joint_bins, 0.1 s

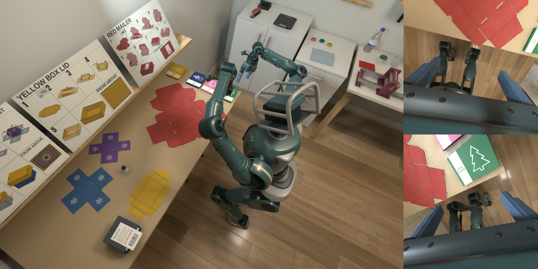R joints 42 96 -19 109 -64 99 -141, 343 -411 973, 12 28 -95, -27 -91 -30, 110. L joints 134 3 -93 80 -46 97 -101, 347 -64 1086, 0 0 -100, 0 -100 0, 110. Torso joints 255. Base. Camera 102 705 1957, 22 -51 -83, -88 -48 6

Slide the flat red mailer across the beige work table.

127 115 128 128 120 128 131 255 128 128 128 129 128 127 128 255 130 128 128 128
